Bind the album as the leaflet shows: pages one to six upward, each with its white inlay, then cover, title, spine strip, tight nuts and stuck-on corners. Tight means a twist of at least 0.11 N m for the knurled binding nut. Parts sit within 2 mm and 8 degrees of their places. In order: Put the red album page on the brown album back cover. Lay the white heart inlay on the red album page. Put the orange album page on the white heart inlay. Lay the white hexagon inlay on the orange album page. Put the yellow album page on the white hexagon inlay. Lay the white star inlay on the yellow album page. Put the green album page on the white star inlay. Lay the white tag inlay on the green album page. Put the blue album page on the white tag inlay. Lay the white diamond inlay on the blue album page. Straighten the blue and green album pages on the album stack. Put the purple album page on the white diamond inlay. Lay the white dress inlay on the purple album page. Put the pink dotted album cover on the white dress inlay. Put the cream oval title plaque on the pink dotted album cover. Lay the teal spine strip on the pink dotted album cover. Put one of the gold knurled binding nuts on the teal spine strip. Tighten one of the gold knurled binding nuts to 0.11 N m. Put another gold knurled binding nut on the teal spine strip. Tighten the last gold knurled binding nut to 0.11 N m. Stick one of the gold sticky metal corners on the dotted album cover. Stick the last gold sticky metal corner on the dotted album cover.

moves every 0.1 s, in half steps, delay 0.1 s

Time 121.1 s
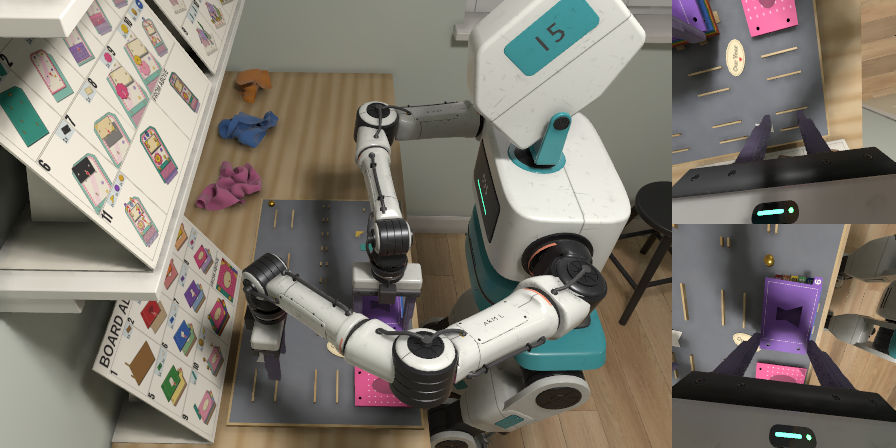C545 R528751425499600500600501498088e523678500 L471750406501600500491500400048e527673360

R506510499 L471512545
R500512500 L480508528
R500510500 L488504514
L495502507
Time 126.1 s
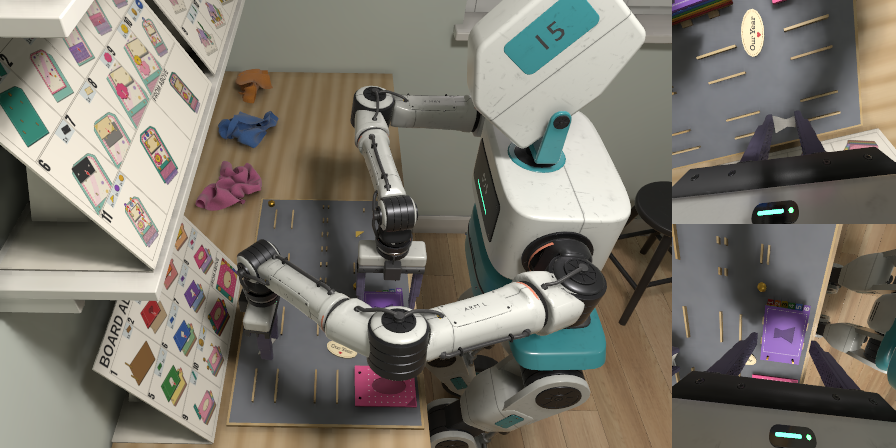C545 R530747443499600499600501498077e522674521 L473755417499600500476500403039e526674363

R509490623501500498462e522494621 L614482539500578497500e518480471
R509498623e534500619 L622488539500584497500e514488476
R508506621e544506614 L623494540500584497500e508492489
R508510603e545508595 L622502542500584497500e502494501
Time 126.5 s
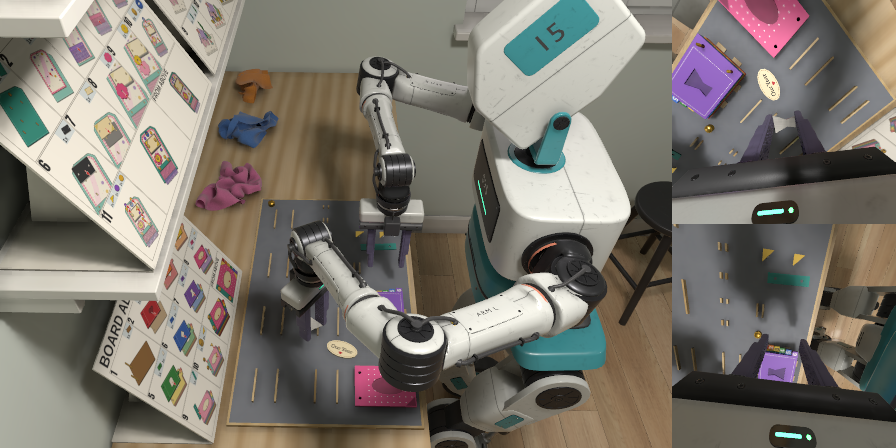C545 R531745466499600498600501498056e527674542 L494751424499600500431499427039e529671358

R505510579 L618508541500582497500e495498511
R503508551 L602510535501572498500e492500514
R502504528 L585512528501558498500
R501502513 L559512520500540497500
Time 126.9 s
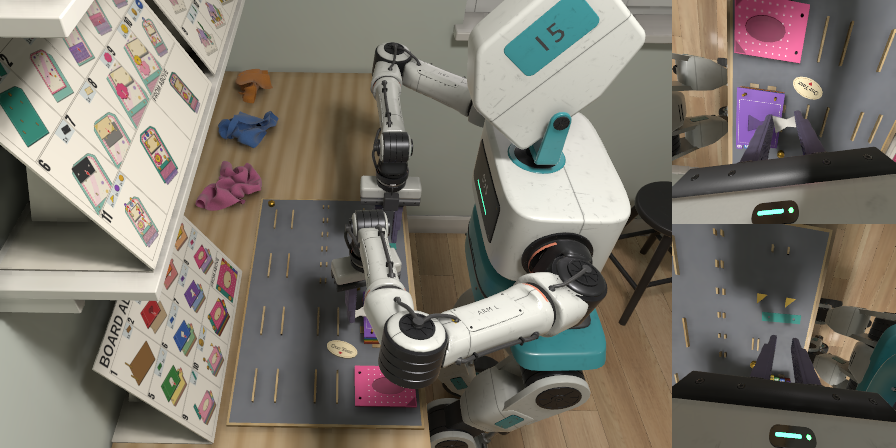C545 R532747484499600499600500498028e536676560 L519752433499600500402499479039e528670359

L537508514500526497500
L520504507501514498500
R498500499501500498500 L510502502501506498500
hold
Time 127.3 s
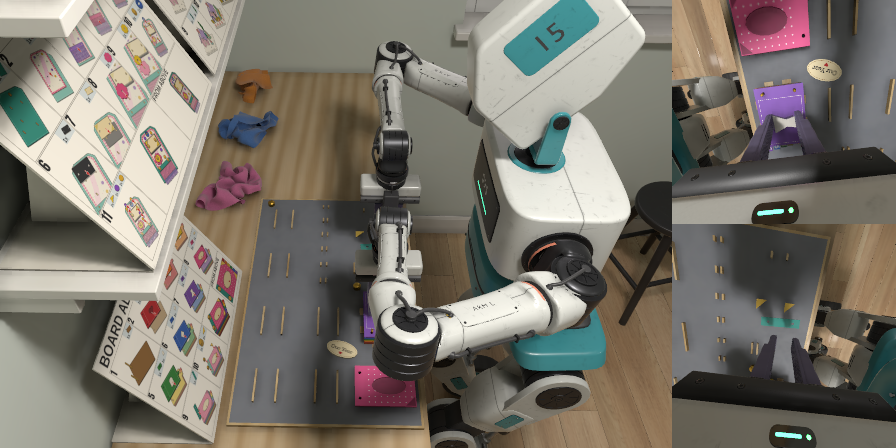C545 R532748486500600499600500498028e537676561 L529754436500600500400500501039e527671362

L499500502500500500500
hold
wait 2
L500502500
L498504499
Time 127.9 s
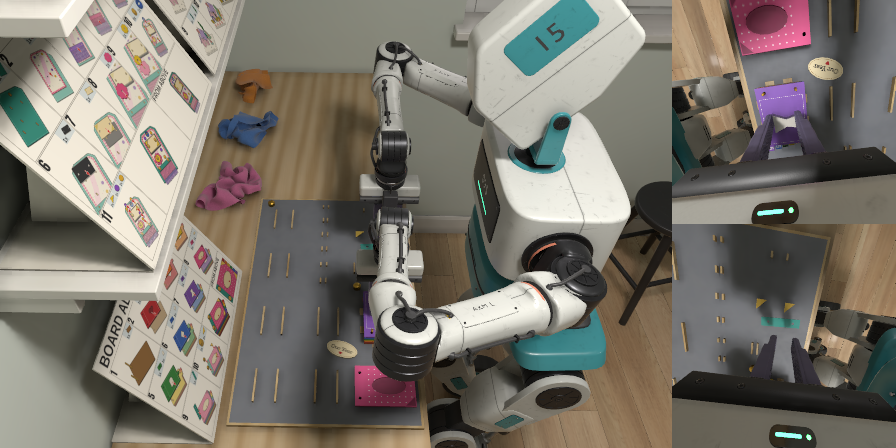C545 R532748486500600500600500498028e537676561 L529754436500600500400500502039e526671363

L498506499
L500506500
L500504500499502502500
L500502500499502502510
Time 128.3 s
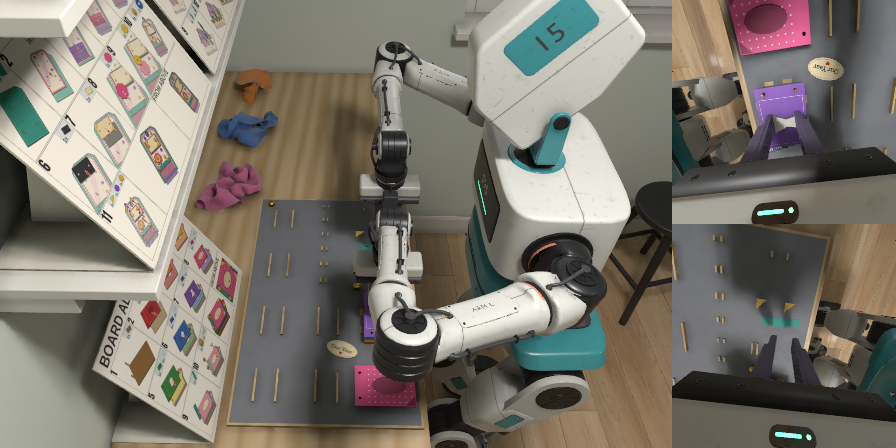C545 R532748485500600500600500498028e537676561 L529755436500600500400500502039e526672363

L500500500500500500508
hold
hold
hold
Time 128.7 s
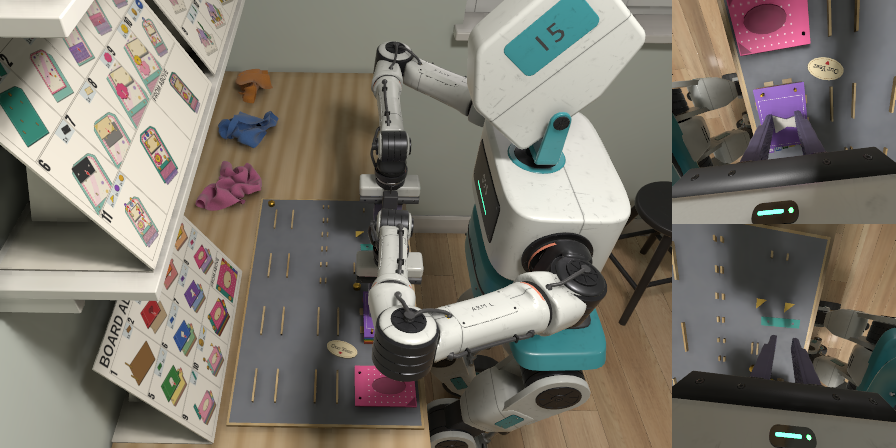C545 R532748485500600500600500498028e537676561 L529756436500600500400500502049e526672363

hold
hold
L500494500
L500490500
L500486500
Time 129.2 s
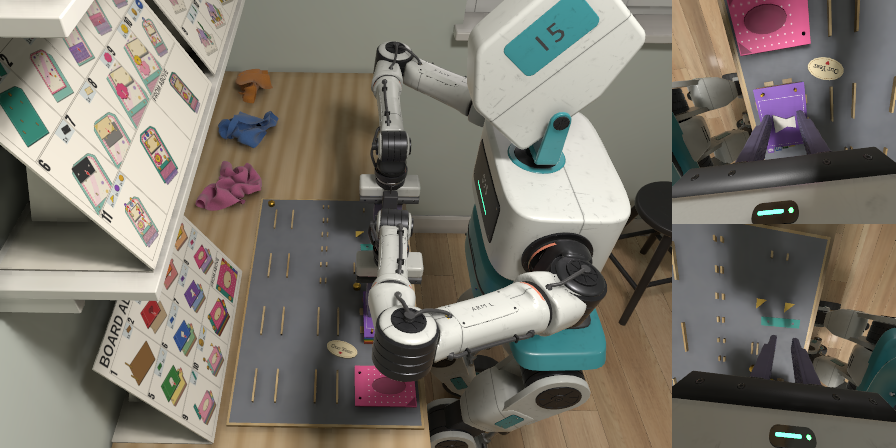C545 R532748486500600500600500498028e537676561 L529755436500600500400500502047e526671363

L500486500
L500492500
hold
hold
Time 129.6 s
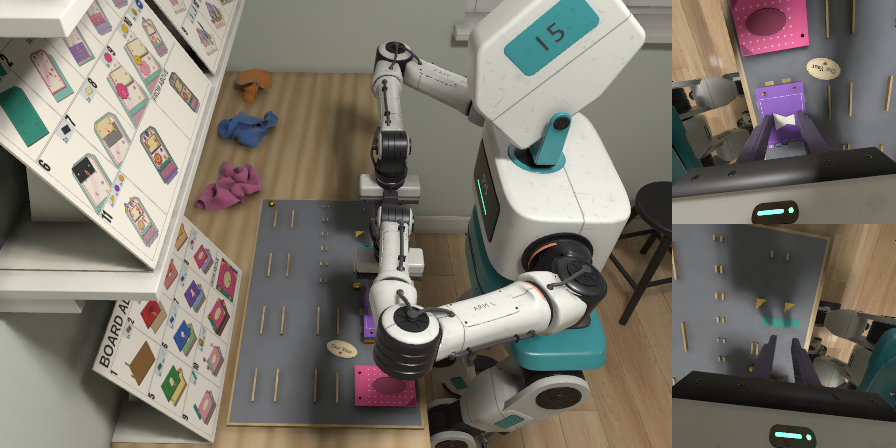C545 R532748486500600500600500498028e537676561 L529753436500600500400500502047e527670362

L500500500500500500460
L500500500500500500460
L500500500500500500460
hold
L500500500500500500460
hold
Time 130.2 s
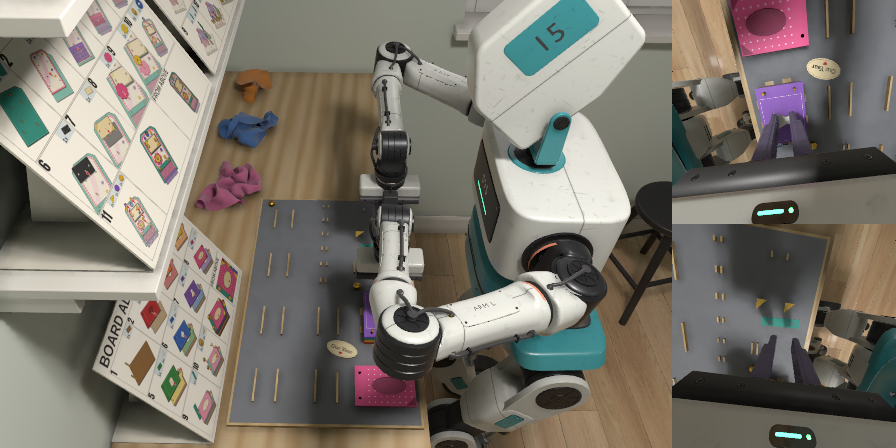C545 R532748486500600500600500498028e537676561 L529753436500600500400500502000e527670362

hold
hold
L499504504
L501510513
L502514514
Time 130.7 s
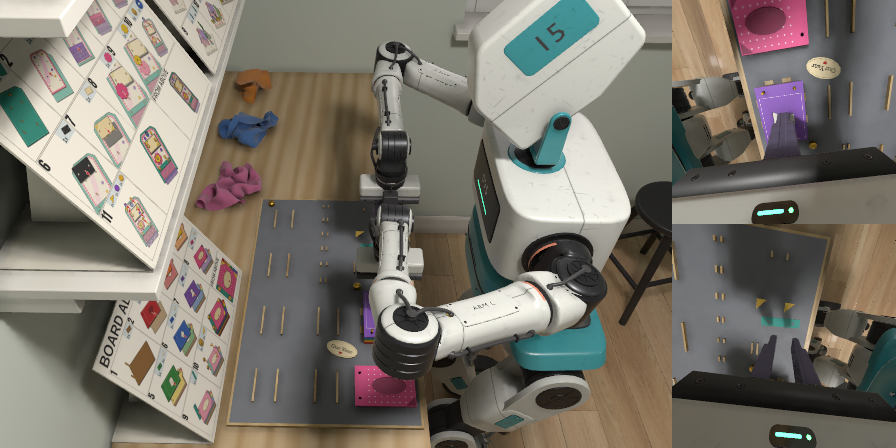C545 R532747485500600500600500498028e537676561 L529754437500600500400500502000e526671364

L500512507
L499506502
L500504500
hold
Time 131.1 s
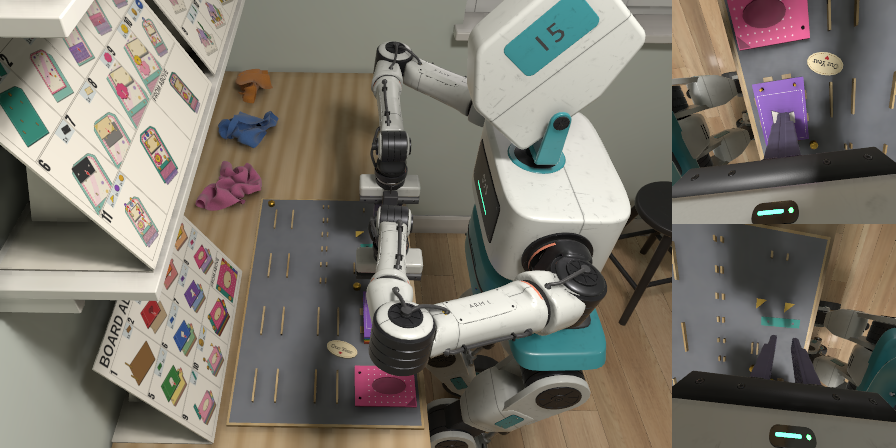C545 R532747485500600500600500498028e537676561 L529755438500600500400500502000e525672365

L503504500
L504504498
hold
L505504496
hold
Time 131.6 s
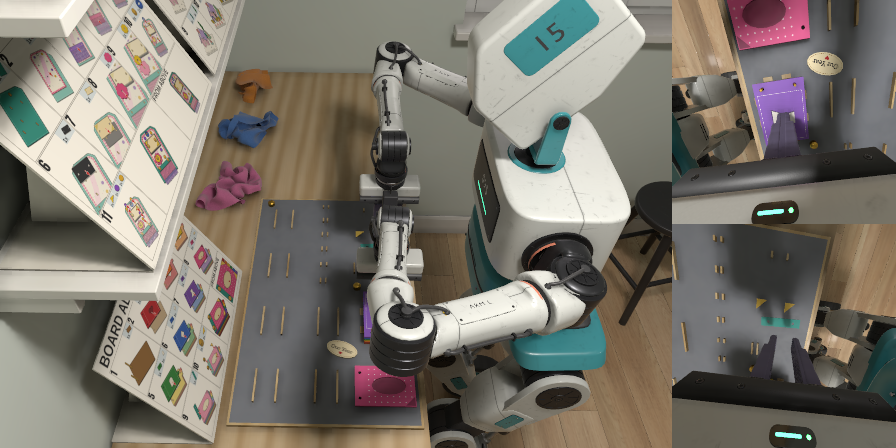C545 R532748486500600500600500498028e537676561 L529755438499600500400499502000e525672364

L504500498
L500494500
L500488500
L500484500
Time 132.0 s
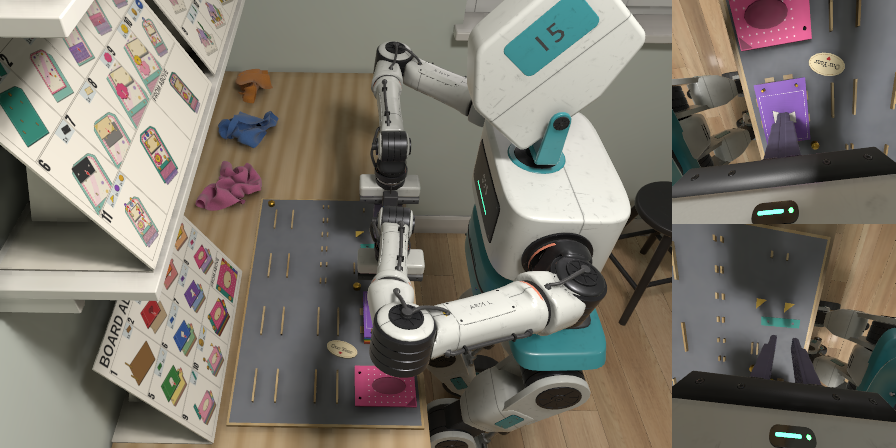C545 R532748486500600500600500498028e537676561 L530755438500600500400500502000e526672364

L500488500500500500540
L500494500500500500540
L500498500500500500540
L500500500500500500540
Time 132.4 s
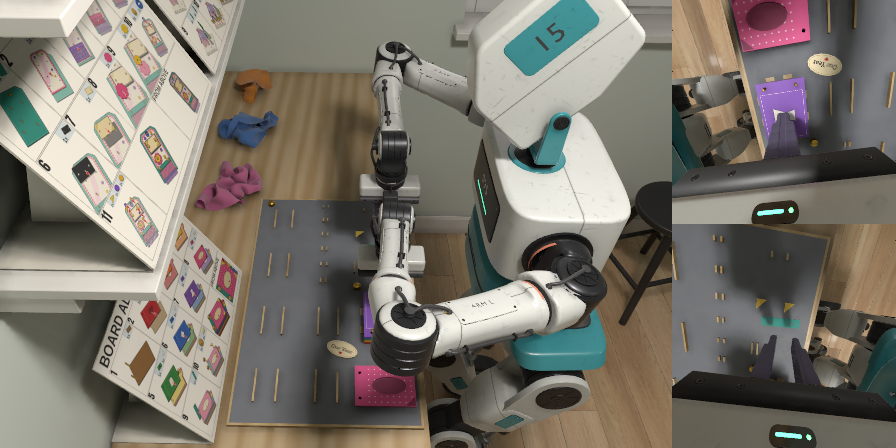C545 R532748486500600500600500498028e537676561 L530752438500600500400500502000e526670364

L500502500500500500537
hold
hold
hold
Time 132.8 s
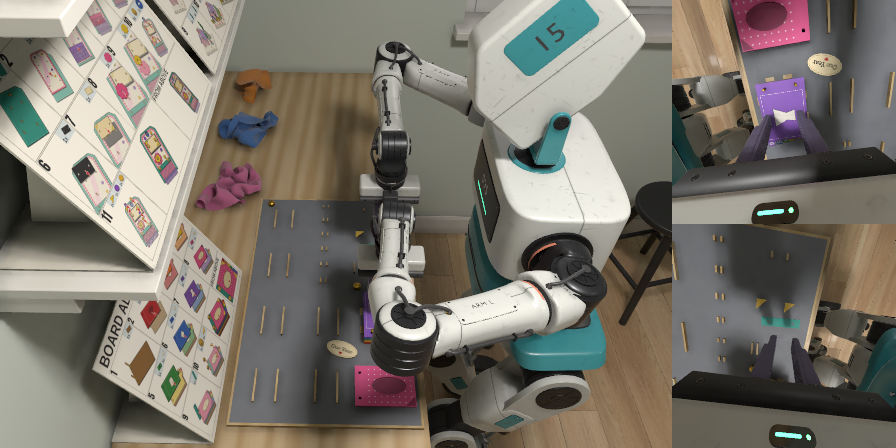C545 R532748486500600500600500498028e537676561 L530753438500600500400500502047e526671364

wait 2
L494492481500520500540
L487484459500542500540
L480480437500564500540e536490435
L476480422500582500540
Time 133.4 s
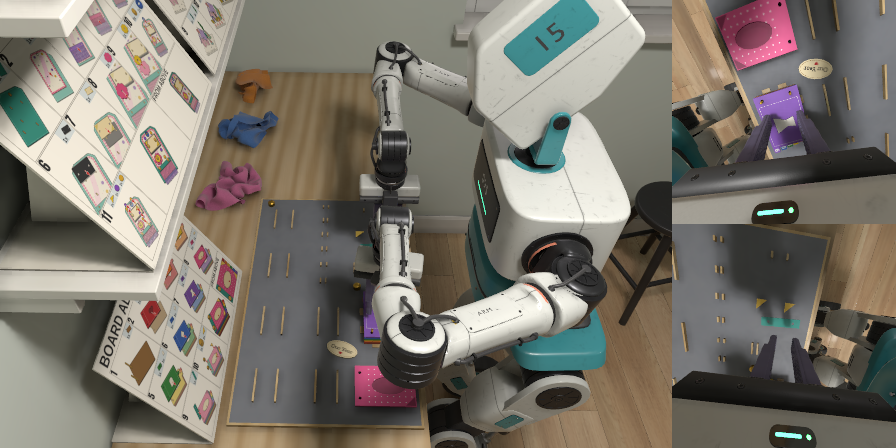C545 R532748485500600500600500498028e537676561 L527750430500600500405500531062e531670355

L474486416498592499534
L474492416498592499500
L472500414500592500500
L474508416499590502500e557512443
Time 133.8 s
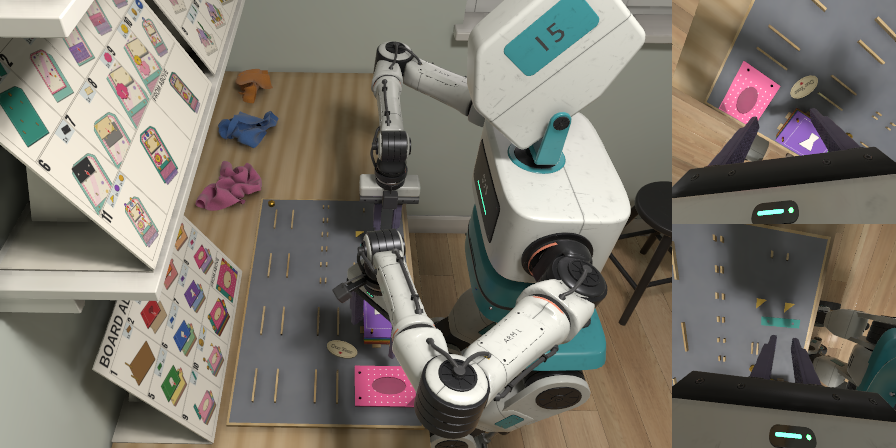C545 R532748486500600500600500498028e537676561 L521748411500600501447500585096e543673339

L477512428499580502500
L481512443499564502500
L487512459497546500500
L492508473497530500500
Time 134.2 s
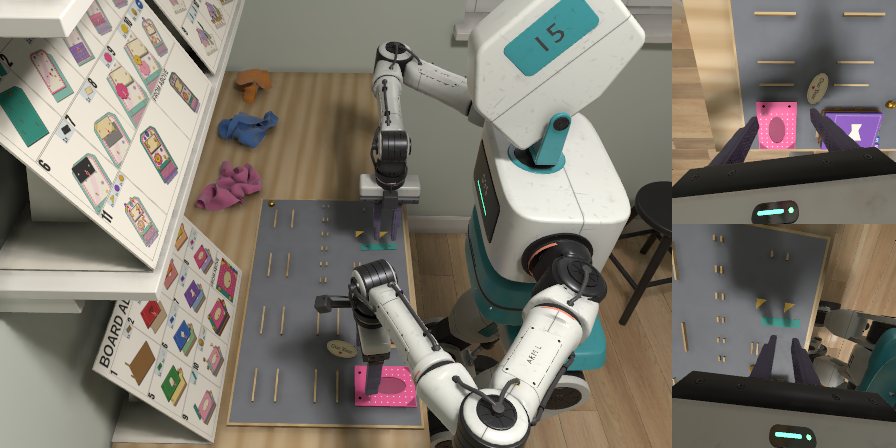C545 R532747485500600500600500498028e537676561 L517751398500600500494500600096e552675331

L495504487500516500500
L497502493
hold
hold
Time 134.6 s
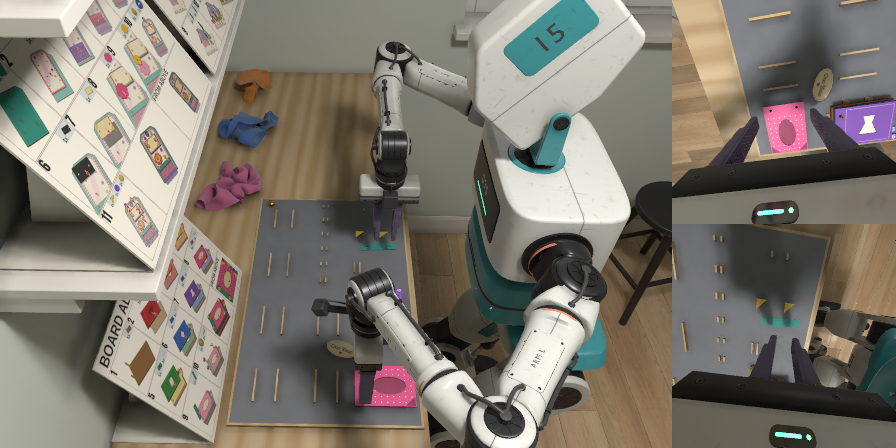C545 R532747486500600500600500498028e537676561 L517751396500600501501499600096e553676330

hold
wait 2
L500522500
L499542502
L499542502
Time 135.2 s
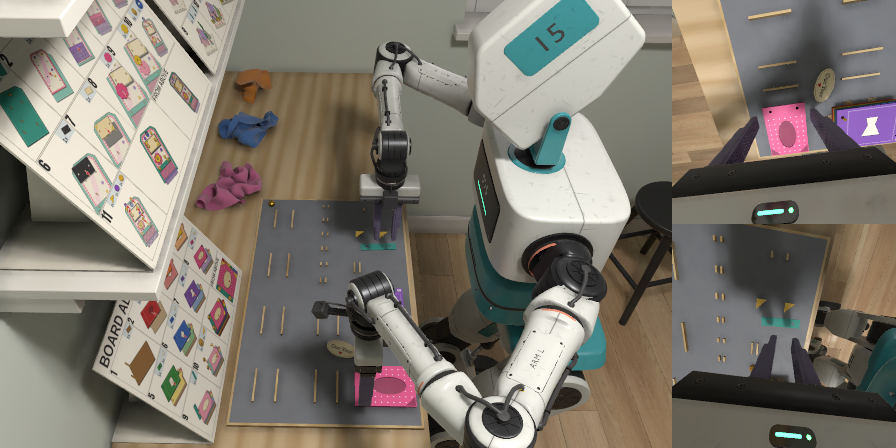C545 R532748486500600500600500498028e537676561 L517756396500600500501500600096e553678331

L500532500
L500520500499500502500
L500512500
hold
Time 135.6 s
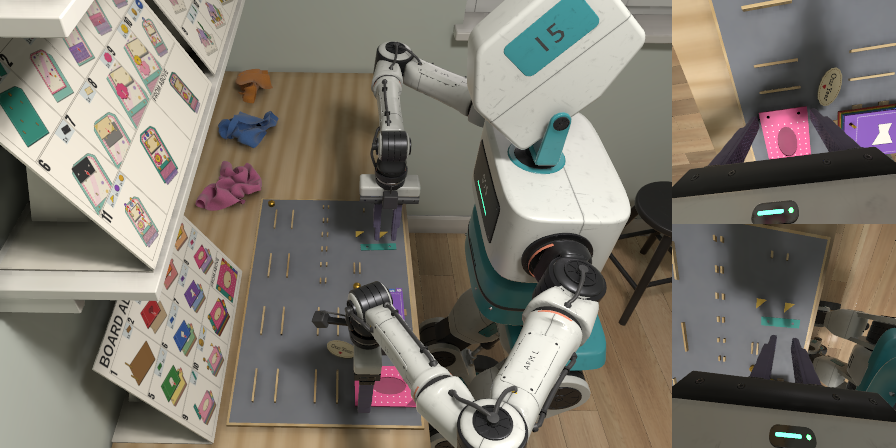C545 R532747485500600500600500498028e537676561 L517761396500600500501500600096e552680331

L500502500500500500493
hold
hold
hold
hold
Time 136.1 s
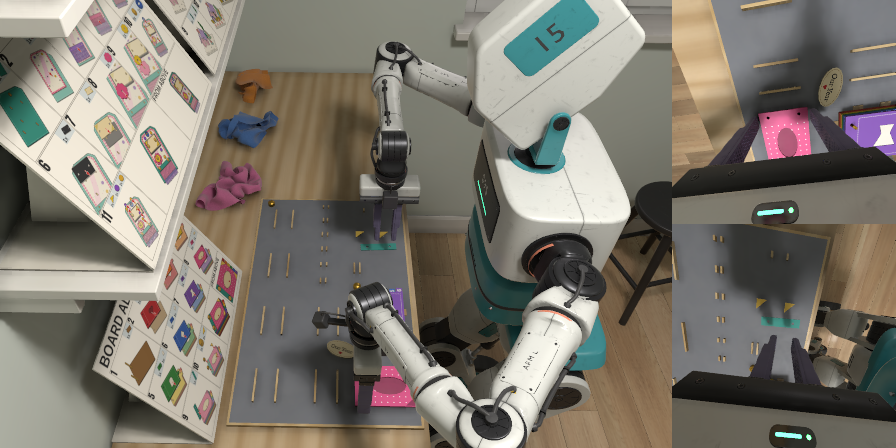C545 R532748486500600500600500498028e537676561 L517761396500600500501500600089e552680331

hold
L500500500500500500487
hold
hold
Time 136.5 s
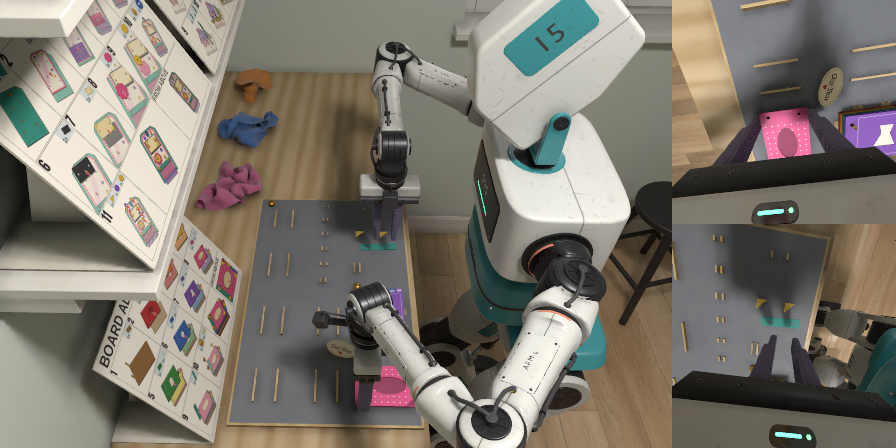C545 R532748486500600500600500498028e537676561 L517761396500600500501500600087e552680331

hold
L500484500
L500466503500494500500e502478501
L503452524500466500500e485472514
L506448551500432500500
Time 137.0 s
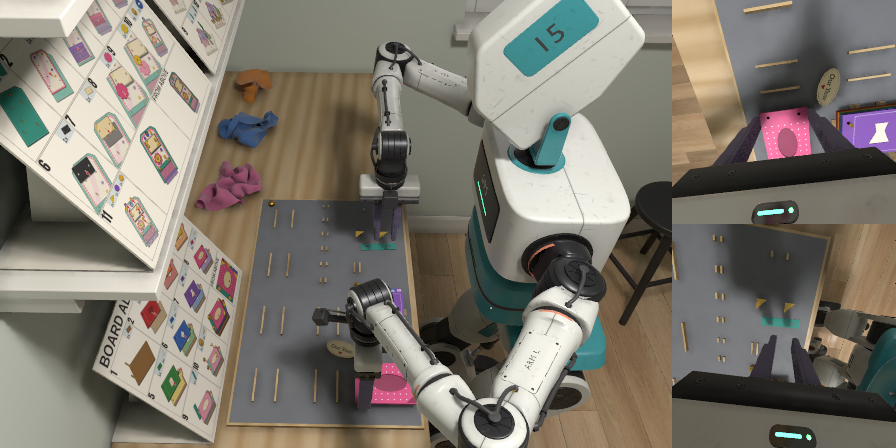C545 R532748485500600500600500498028e537676561 L517756397500600500496500600087e551676332

L506452568500410500500
L507462573501400498500
L508478576501394498500e448474556
L509494577500392500500e448476564
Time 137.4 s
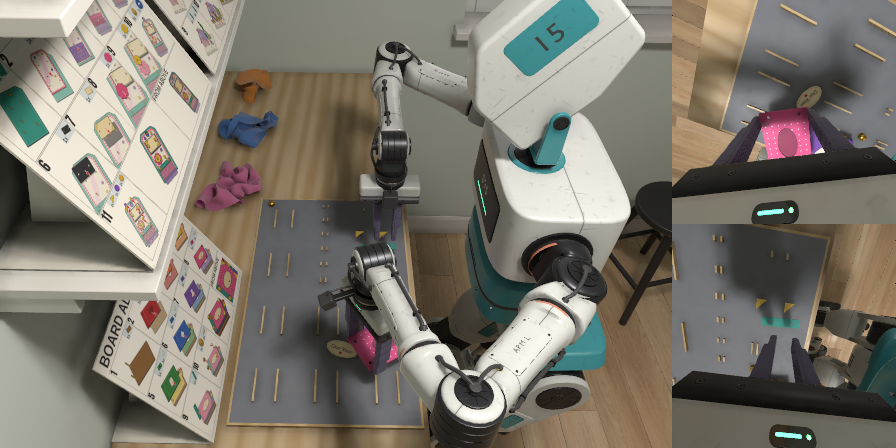C545 R532748486500600500600500498028e537676560 L518747411500600500433500574087e540671342

L508508569500404500500e456488555
L504518557502420501500e465498549
L504518539502442501500
L503514527502462501500
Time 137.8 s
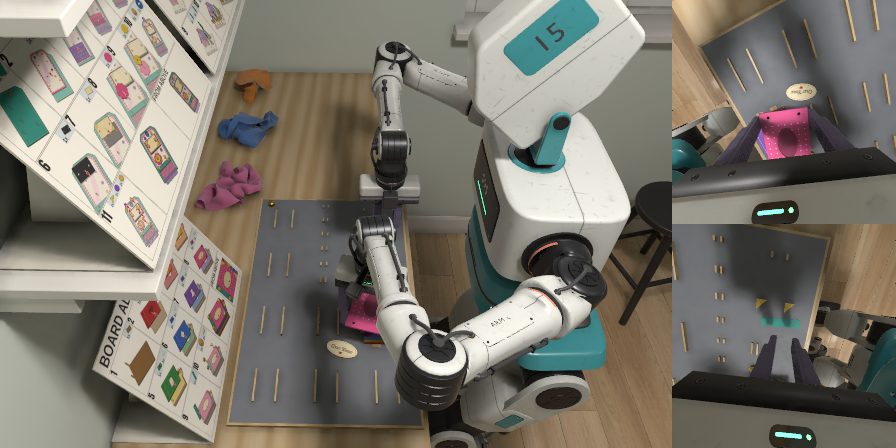C545 R532748486500600500600500498028e537676560 L519749425500600499401500516087e532669354

L502508514503480500500
L501504506501492498500
hold
hold
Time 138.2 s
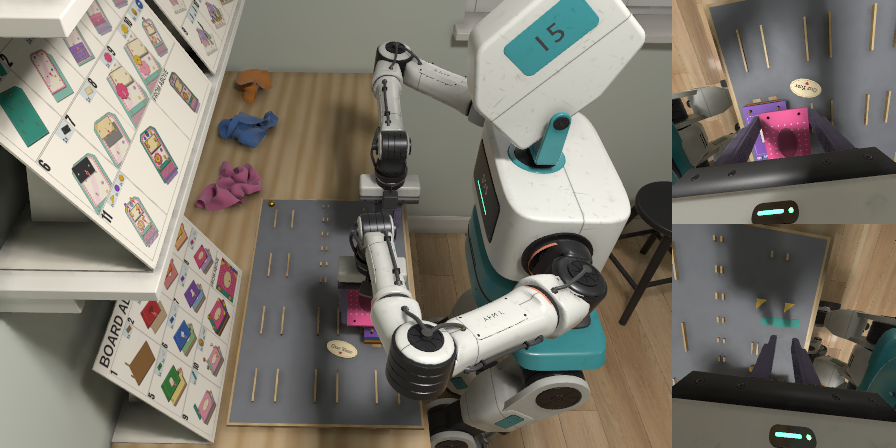C545 R532747485500600500600500498028e537676560 L520750428500600500400500502087e531670355

hold
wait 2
L517502493
L535504488
L540504489500498500500
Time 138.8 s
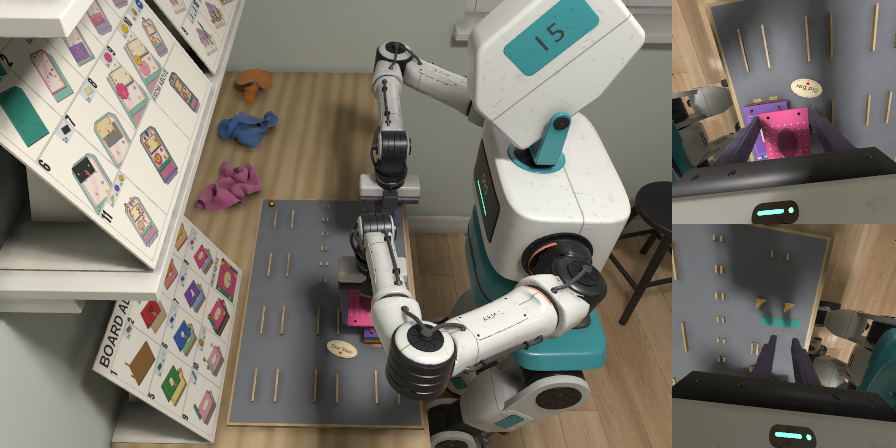C545 R532748486500600500600500498028e537676561 L522751427500600500400500502087e532670353

L534504490
L523504492
L512506496
L504510498
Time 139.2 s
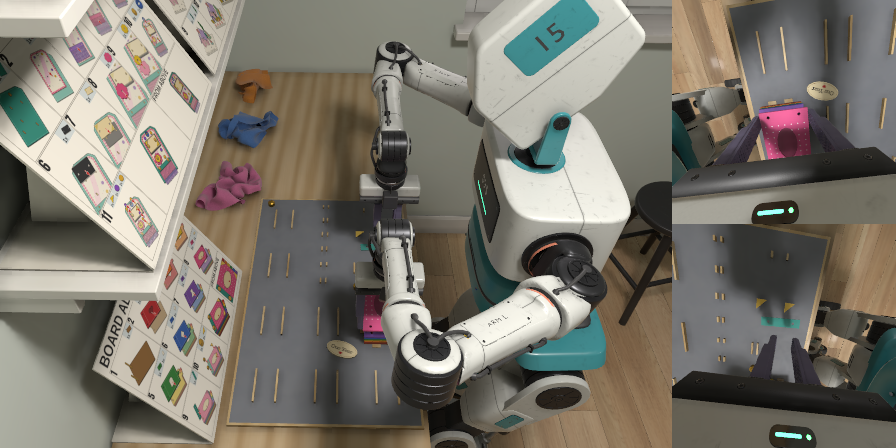C545 R532748485500600500600500498028e537676561 L529752425500600500400500501087e533671352

L500514500
hold
L500502500
hold
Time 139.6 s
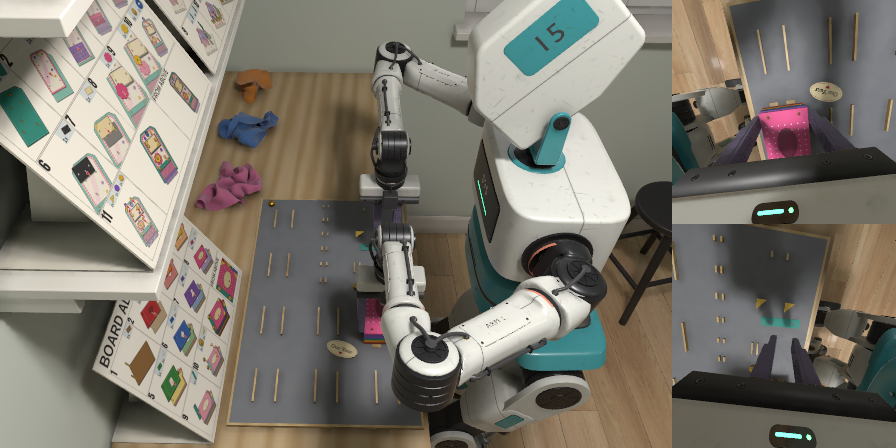C545 R532748486500600500600500498028e537676561 L529754425500600500400500501087e532672352

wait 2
L500502500
L500506500
L500508500
hold
